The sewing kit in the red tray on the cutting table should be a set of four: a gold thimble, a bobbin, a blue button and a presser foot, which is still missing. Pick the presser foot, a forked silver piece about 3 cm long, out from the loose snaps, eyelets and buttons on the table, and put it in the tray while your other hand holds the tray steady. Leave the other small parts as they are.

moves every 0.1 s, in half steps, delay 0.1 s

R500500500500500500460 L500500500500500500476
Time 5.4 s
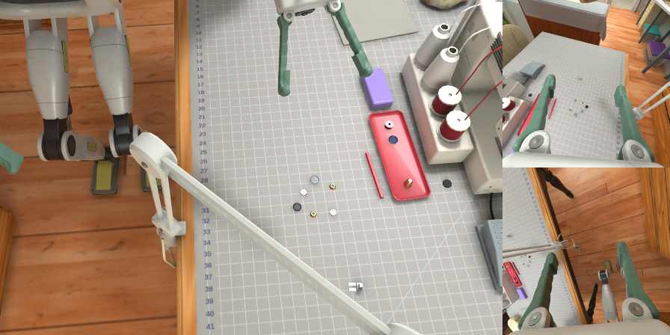C564 R387666327521595476402522502124e299591345 L528652358523554419403504475124e525633489

R505508506497494498460e498496503 L506510502
R511520518494486495460e492500501 L517524508
R519534532488478493500 L528542513502502501500
R528546543484470491460 L535556516503504502500
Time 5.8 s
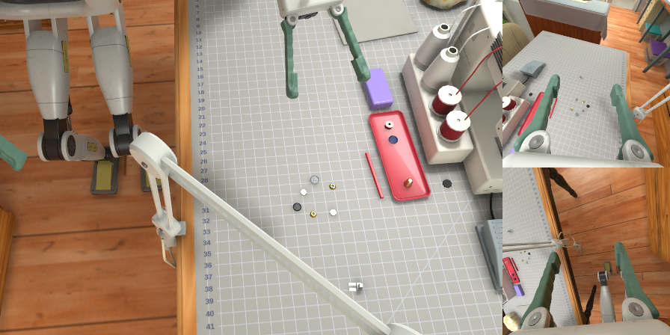C564 R389669329525594475403524495108e298591345 L530656359523554419403504475101e525634491

R533556552481464488460 L543568520
R537562558478460486460 L549574522503502502500
R540564563476456485460 L550578523503502502500e481532526
R542566564476456485461 L550580523504504501500e484532521
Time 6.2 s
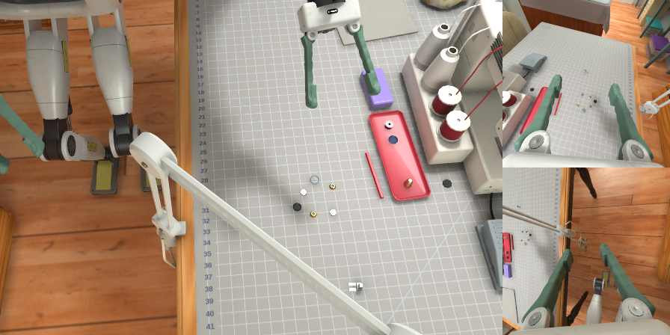C564 R397684343543585469413529460044e299600340 L541673364520556420403502478100e519641499

R543568562478456486500 L552580524504504501500e486528519
R543568562478458486500 L552580524503502502500e489526512
R543568560476458485500 L552580524503502502500e492520507
R546568559475460486500 L552582524504502501500e497514500
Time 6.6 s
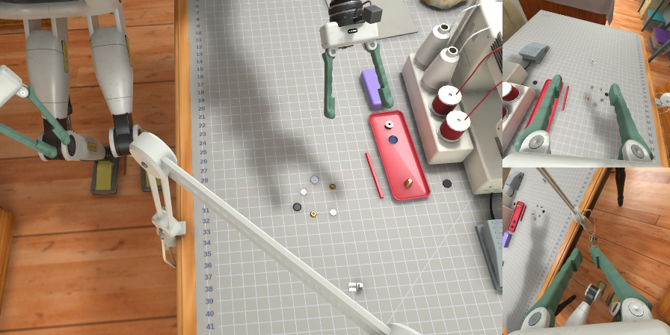C564 R407698357561574472434528430019e306616334 L553690369517559421402502481100e516647502

R546566552477464488500 L549578522504502501500e500516500
R545562546478466489500 L547570520503502502500e504514495
R544556541478470489500 L544564518503502502500e506512495
R542550534480476490500 L541556516e507514490
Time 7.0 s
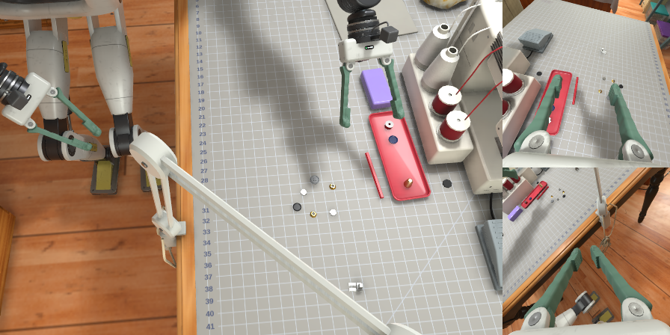C564 R415710366572566477454520413019e309635331 L562705373514561422402501483100e517650502

R541548528483480492500 L539552514503500500500
R545548524483484492500e488612513 L542552514503500500500
R556550512480490493500e504606521 L549556514502502501500
R566552502480496493500e524592525 L555560514
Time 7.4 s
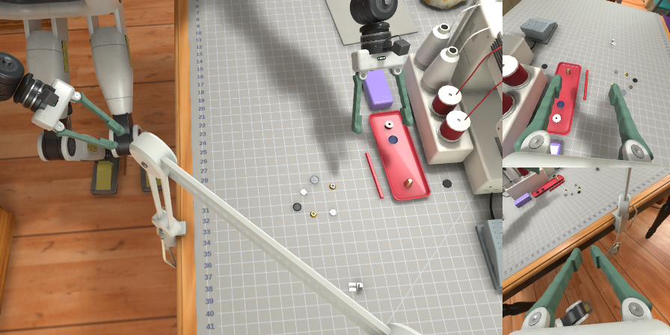C564 R425721372578558478467509406019e309660332 L571716377513562423401501484100e519652499

R566542482485510496500e546566525 L558558513502500501500
R558526463488524499500e559546524 L552552511
R543510460494526501500 L543542510
R527502468499522502500 L531530508501500498500
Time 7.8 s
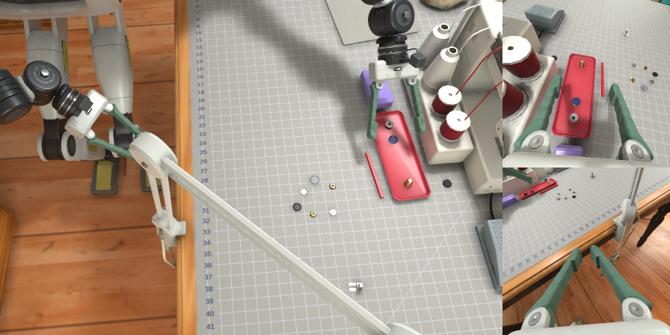C564 R438729368576555465458500409019e318675337 L582729379512562423401499485100e523654493

R513500480500512500500 L516514505
R503500492 L504504501
hold
hold
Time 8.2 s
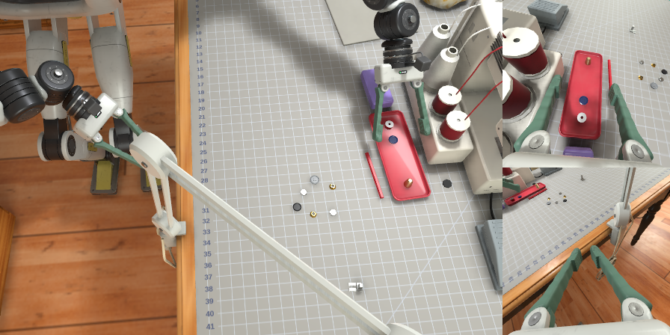C564 R440729364573555459451500413019e322681340 L585731380512563423401500485100e525655490

L498512499
L500526497
L500532497e500516493
L500530497e499520494
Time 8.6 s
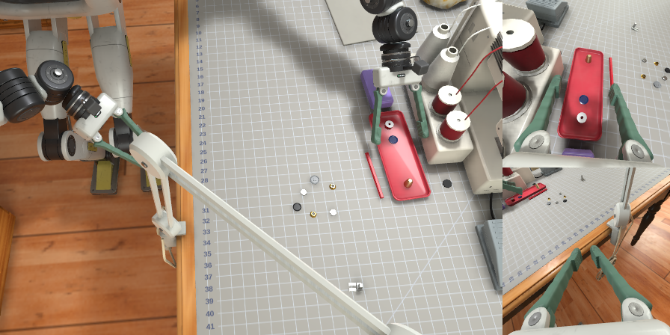C564 R440729364573555459451500413019e322681340 L585735380512563423401500485100e525656489

L498526499
L500520500
L500510500
hold
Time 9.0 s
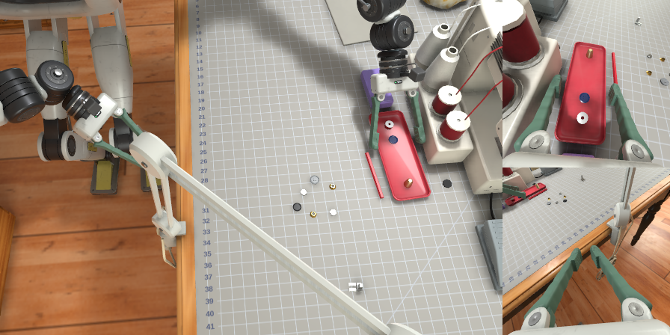C564 R440729364573555459451500413019e322681340 L585740380512563423401500485100e525659488

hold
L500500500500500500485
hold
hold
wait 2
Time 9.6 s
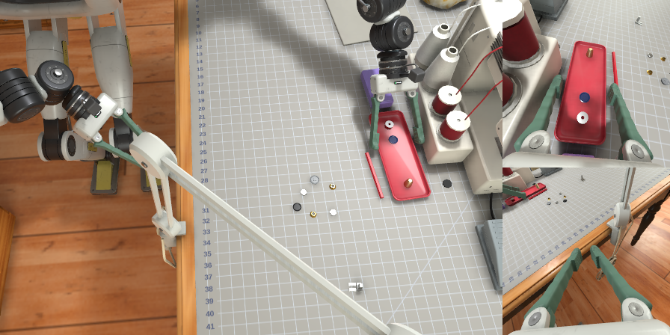C564 R440729364573555459451500413019e322681340 L585740380512563423401500485091e525659488

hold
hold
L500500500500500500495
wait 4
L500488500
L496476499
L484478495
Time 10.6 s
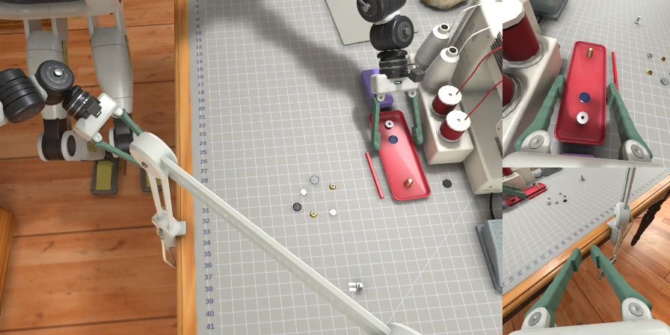C564 R440729364573555459451500413019e322681340 L585739380512563423401500485088e525659488

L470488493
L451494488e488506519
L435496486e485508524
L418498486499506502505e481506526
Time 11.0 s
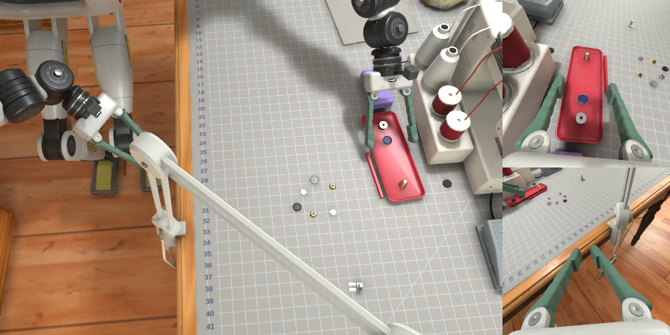C564 R440729364573555459451500413019e322681340 L577736377512563423401501485090e522658493

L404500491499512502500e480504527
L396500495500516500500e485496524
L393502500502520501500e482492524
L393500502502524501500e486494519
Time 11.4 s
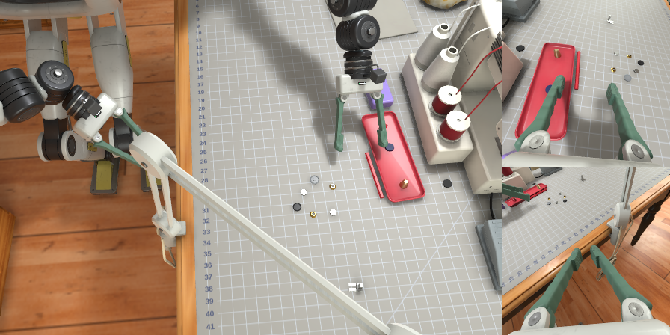C564 R440729364573555459451500413019e322681340 L559736375507563423400501491090e519658497

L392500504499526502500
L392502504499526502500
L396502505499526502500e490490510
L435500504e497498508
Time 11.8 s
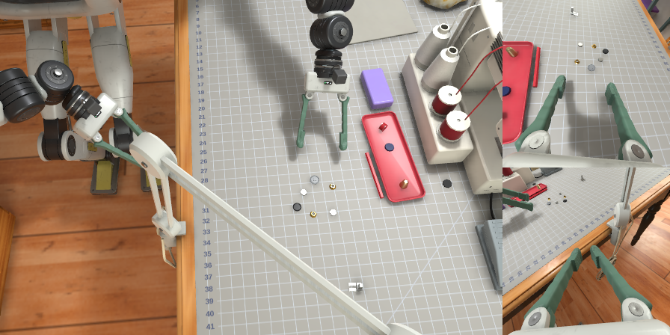C564 R440729364573555459451500413019e322681340 L533736376492563423401501511085e516656502

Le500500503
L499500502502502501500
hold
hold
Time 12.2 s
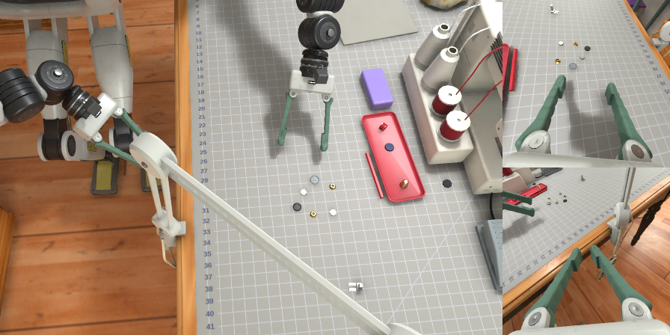C564 R440729364573555459451500413019e322681340 L527736376488563423401500516085e515655502

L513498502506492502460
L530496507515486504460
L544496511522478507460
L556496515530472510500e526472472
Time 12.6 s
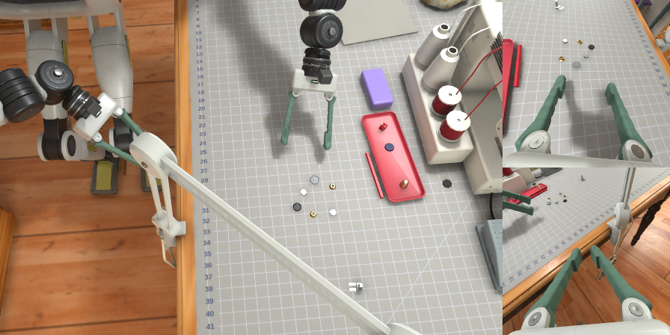C564 R440729364573555459451500413019e322681340 L530735377490567426401498511084e517653501

L565494516534468511460
L570492517537464510472
L571494518539464512500
L573494520539464512500e544472428
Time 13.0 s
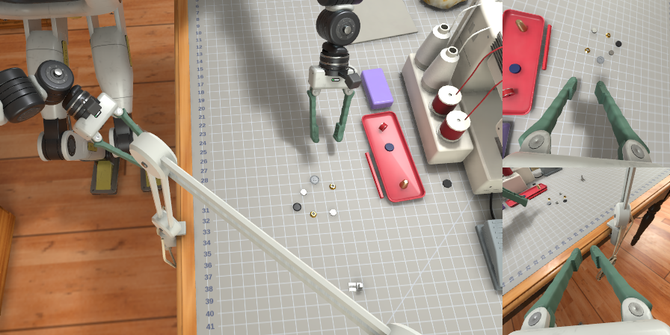C564 R440729364573555459451500413019e322681340 L545734382500584446402489482032e526644489

L574494521540464510500e544482418
L574496521540464510500e543486410
L574498521539462512500e540490400
L576500522539462512500e536490392
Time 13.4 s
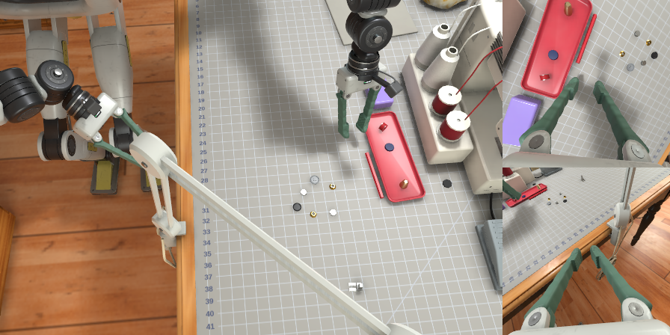C564 R440729364573555459451500413019e322680340 L559733386503595468410489458032e533641476

L573504520536468509500e529488392
L564508518532472507500e522500397
L543508512522480504500e512508421
L525504506513490502500
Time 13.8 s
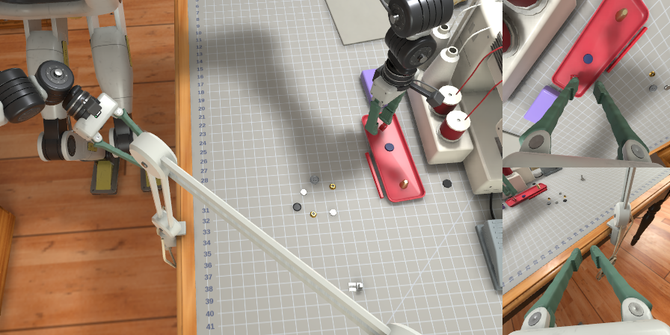C564 R440729364573555459451500413019e322681340 L576733390499600495426496433032e540640451

L515502506507494500500
Re498500499 L515500504506496499500e502498477
L514502505507496500500e499498474
L509506504506496502500e498498479
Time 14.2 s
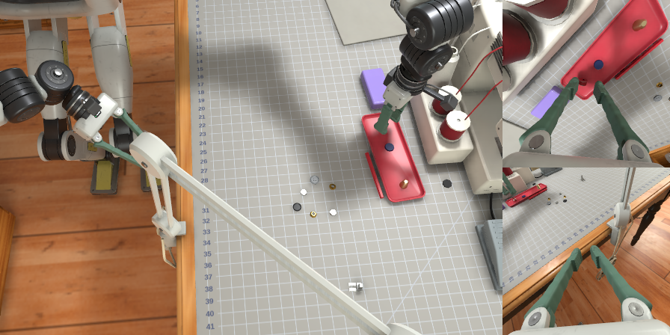C564 R440729364573555459451500413019e322681340 L579734391498600501429499430032e540640445

hold
hold
hold
hold
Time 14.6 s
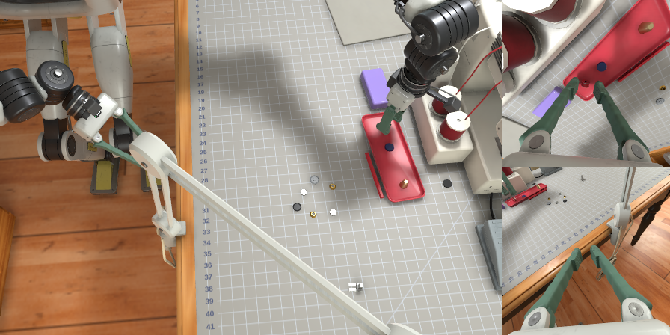C564 R440729364573555459451500413019e322681340 L580734392497600502430500429032e540640444

L503516500
L503532500
L503536500
L500530500
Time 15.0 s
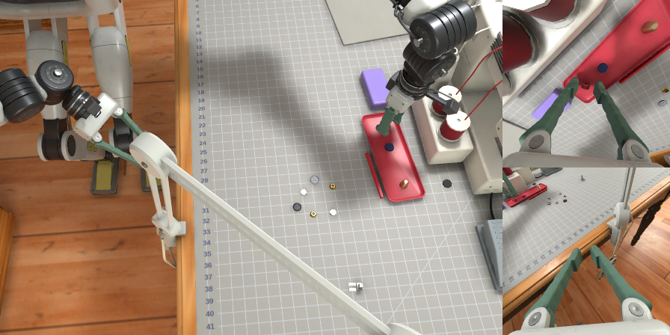C564 R440729364573555459451500413019e322681340 L580738392497600503430500429032e540641443

L500516500
L500504500
hold
L500500500500500500485
hold
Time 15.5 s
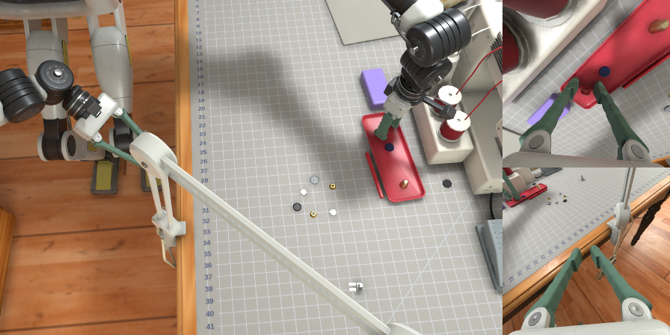C564 R440729364573555459451500413019e322681340 L581742392497600503430500429032e541642443

hold
hold
hold
L501500498500500500497
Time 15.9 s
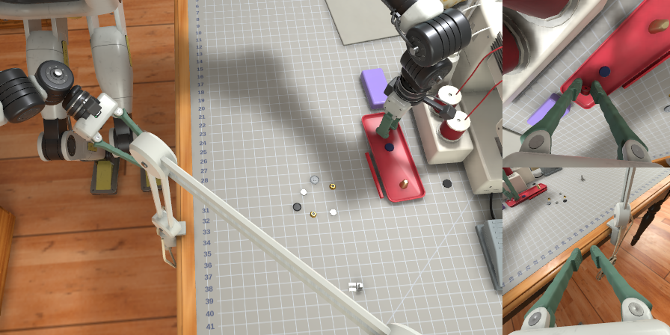C564 R440729364573555459451500413019e322681340 L581742392497600503430500429018e541642443

hold
L500500500
hold
L500500500500500500496
L500500500500500500508
hold
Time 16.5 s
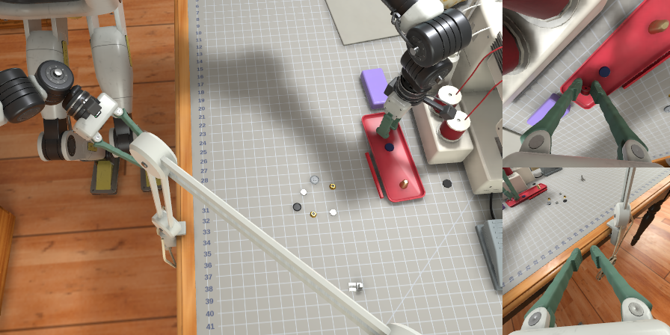C564 R440729364573555459451500413019e322681340 L581742392497600503430500429018e541642442

hold
hold
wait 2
L501492498493500492500
L502484497486498485500
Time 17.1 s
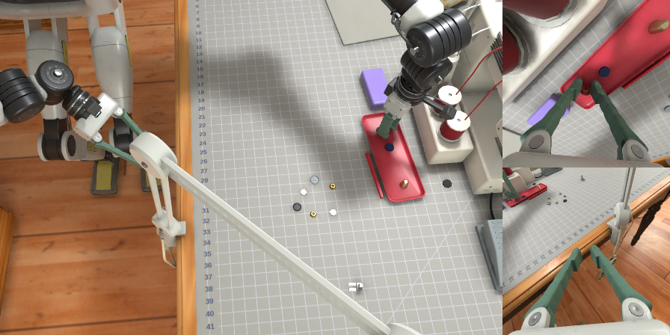C564 R440729364573555459451500413019e322681340 L581742391498600502430500429018e540640445

L501482498478498479500
L501486498473498472500
L498492499468496469500e474448595
L498494499465494466500e471460588
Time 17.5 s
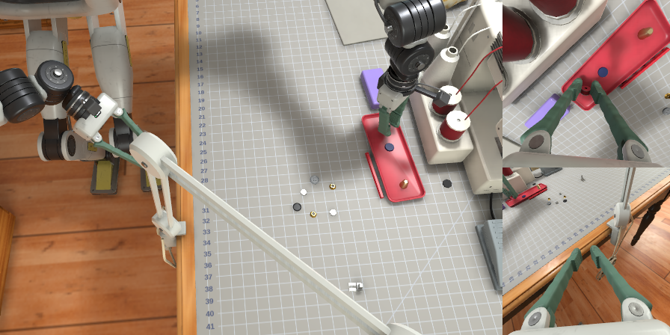C564 R440729364573555459451500413019e322681340 L581739391513599490431502428018e538631457

L498496499464494465500
L500496500462496464500
L500496500465498466500e476498559
L501496498470498467500e482516551
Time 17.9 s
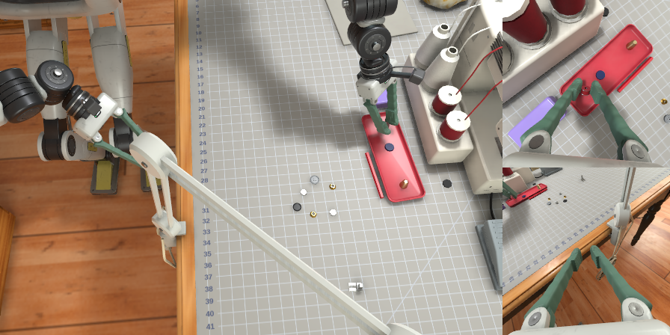C564 R440729364573555459451500413019e322681340 L581738391538586467434501425018e532624473

L501500498473498470500
L500502500475498474500
L500500500476500475500
L500500500478500476500
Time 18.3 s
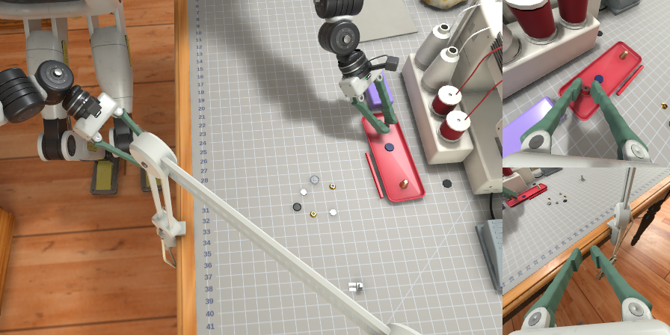C564 R440729364573555459451500413019e322681340 L581738391558565451435500424018e530629480

L500502500480500477500
L503504500481500478500
L501504498484500481500
L501504498488500486500
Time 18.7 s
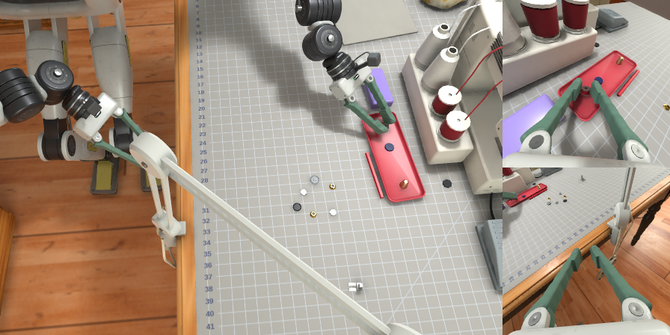C564 R440729364573555459451500413019e322681340 L581739391567548443435500424018e533637475

L501502498493500492500e514516465
L501502498497500498511
Le506496482
L500500500
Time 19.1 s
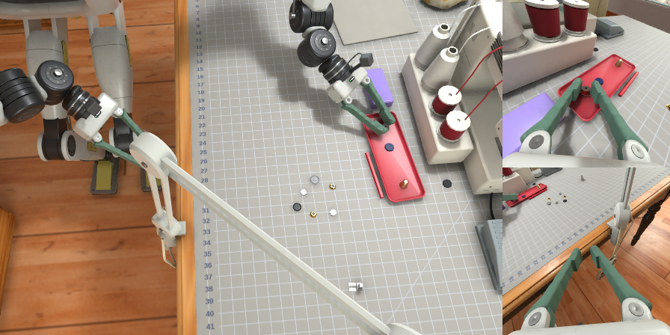C564 R440729364573555459451500413019e322681340 L581739391569543441435500424019e535639470

hold
hold
hold
L500486497e499488502
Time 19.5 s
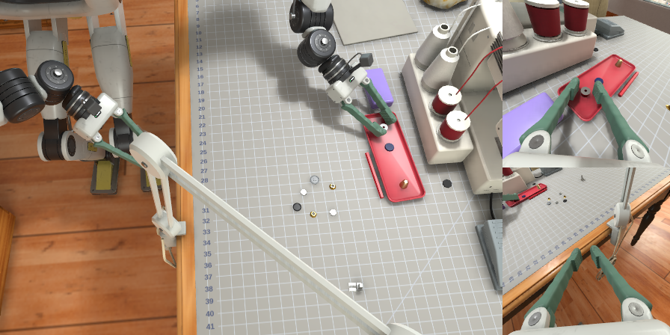C564 R440729364573555459451500413019e322681340 L581739391569542441435500424029e536638469

L499472494500502500504e497476500
L503474482501508498500e499474494
L505484466500516497500e504480485
L506492459498520499500
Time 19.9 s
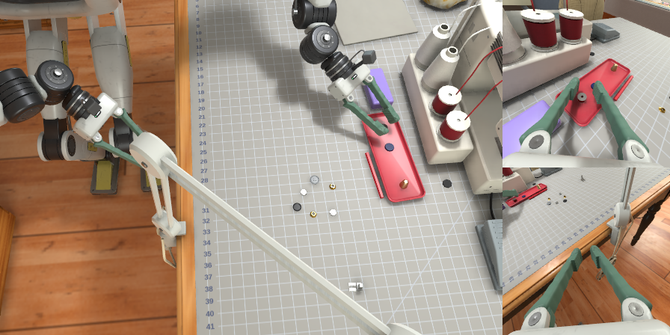C564 R440729364573555459451500413019e322681340 L581735388567542438432500427033e535634468

L506498459498520499500
L505500466498516499500
L501500476500512500500
L500500487
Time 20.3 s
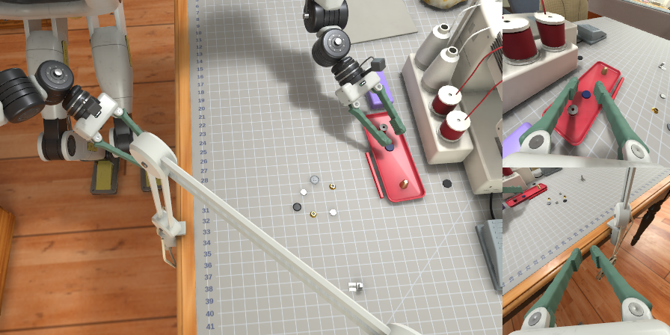C564 R440729364573555459451500413019e322681340 L582734380558541429422500437033e536634465

hold
hold
L501514498
L502526497
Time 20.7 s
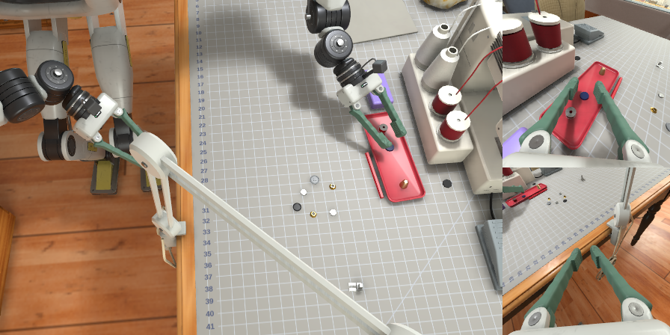C564 R440729364573555459451500413019e322681340 L582735379557541429422500437033e537635464

L501530496
L501522498
L499512502
L499504502
